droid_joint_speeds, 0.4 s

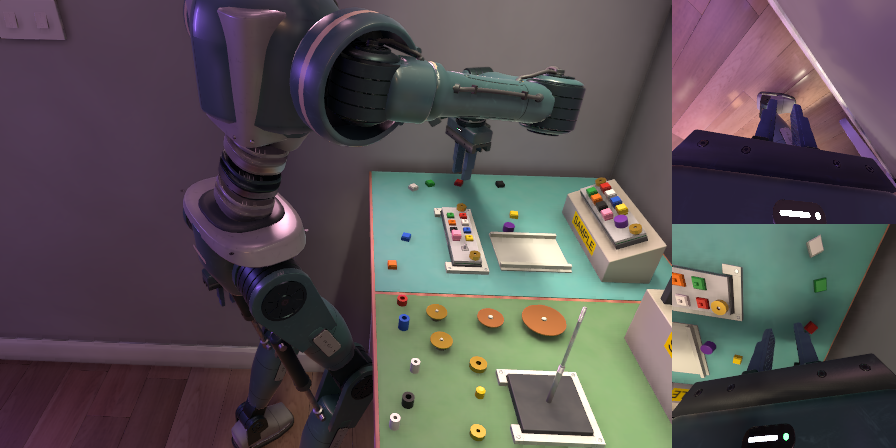R joints 79 21 -99 87 -99 77 -99, 466 -56 868, -1 0 -100, 21 98 0, 28. L joints 6 2 147 26 163 22 139, -7 320 404, -3 -1 -100, 100 1 -3, 21. Torso joints 430. Base. Camera -357 -784 1454, 45 69 -57, 84 -54 1

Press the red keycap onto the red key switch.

[-0.01, -0.21, -0.01, -0.33, 0.05, -0.04, -0.81, 0.74, 0.00, 0.00, 0.00, 0.00, 0.00, 0.00, 0.00, 0.81, 0.000, 0.000, 0.000, 0.000]
